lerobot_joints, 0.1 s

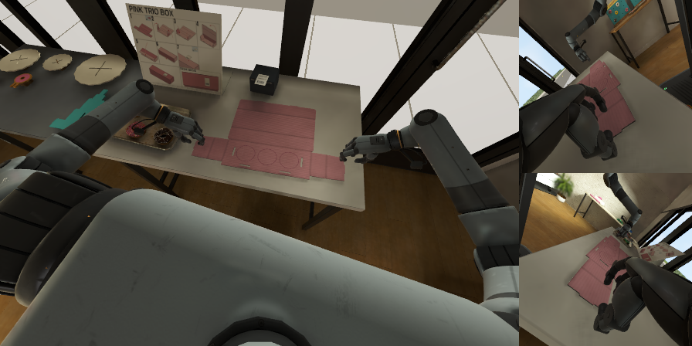R joints 31 49 -32 86 104 -78 -79, 530 -192 42, -2 20 -98, -17 97 20, 21, tips 17 20 107, 26 72 109, 6 44 75, -13 40 67. L joints -5 65 -4 92 113 -76 -88, 423 400 27, 4 -18 -98, -16 97 -19, 21, tips 17 -21 108, 26 -72 109, 6 -44 75, -13 -40 67. Torso joints 679. Base. Head 19 64. Camera 108 20 613, 41 14 -90, 32 -95 0
{"right_j1.pos": 30.5, "right_j2.pos": 48.7, "right_j3.pos": -31.7, "right_j4.pos": 85.6, "right_j5.pos": 103.9, "right_j6.pos": -78.5, "right_j7.pos": -79.3, "right_grip.pos": 22, "right_thumb_x.pos": 17.3, "right_thumb_y.pos": 20.4, "right_thumb_z.pos": 107.1, "right_index_x.pos": 26.3, "right_index_y.pos": 72.1, "right_index_z.pos": 108.8, "right_middle_x.pos": 5.6, "right_middle_y.pos": 44.1, "right_middle_z.pos": 75.0, "right_ring_x.pos": -13.1, "right_ring_y.pos": 40.3, "right_ring_z.pos": 66.8, "left_j1.pos": -4.6, "left_j2.pos": 65.4, "left_j3.pos": -4.1, "left_j4.pos": 92.3, "left_j5.pos": 113.2, "left_j6.pos": -76.1, "left_j7.pos": -87.6, "left_grip.pos": 22, "left_thumb_x.pos": 17.3, "left_thumb_y.pos": -20.6, "left_thumb_z.pos": 107.8, "left_index_x.pos": 26.3, "left_index_y.pos": -71.8, "left_index_z.pos": 108.7, "left_middle_x.pos": 5.6, "left_middle_y.pos": -43.7, "left_middle_z.pos": 74.9, "left_ring_x.pos": -13.1, "left_ring_y.pos": -40.1, "left_ring_z.pos": 66.6, "t1.pos": 679.4, "forward.pos": 0.0, "left.pos": 0.0, "turn_left.pos": 0.0, "pan.pos": 18.8, "tilt.pos": 64.1}

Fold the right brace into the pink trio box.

{"right_j1.pos": 26.6, "right_j2.pos": 48.7, "right_j3.pos": -32.1, "right_j4.pos": 88.5, "right_j5.pos": 102.1, "right_j6.pos": -74.7, "right_j7.pos": -78.9, "right_grip.pos": 22, "right_thumb_x.pos": 17.4, "right_thumb_y.pos": 20.1, "right_thumb_z.pos": 107.1, "right_index_x.pos": 26.1, "right_index_y.pos": 72.3, "right_index_z.pos": 108.8, "right_middle_x.pos": 5.6, "right_middle_y.pos": 44.0, "right_middle_z.pos": 74.3, "right_ring_x.pos": -13.0, "right_ring_y.pos": 40.3, "right_ring_z.pos": 66.1, "left_j1.pos": -2.4, "left_j2.pos": 63.4, "left_j3.pos": -6.2, "left_j4.pos": 88.9, "left_j5.pos": 111.8, "left_j6.pos": -77.0, "left_j7.pos": -90.2, "left_grip.pos": 22, "left_thumb_x.pos": 16.6, "left_thumb_y.pos": -20.5, "left_thumb_z.pos": 107.7, "left_index_x.pos": 26.1, "left_index_y.pos": -71.9, "left_index_z.pos": 108.8, "left_middle_x.pos": 5.6, "left_middle_y.pos": -43.7, "left_middle_z.pos": 75.3, "left_ring_x.pos": -13.1, "left_ring_y.pos": -40.2, "left_ring_z.pos": 66.9, "t1.pos": 679.4, "forward.pos": 0.0, "left.pos": 0.0, "turn_left.pos": 0.0, "pan.pos": 18.8, "tilt.pos": 64.1}
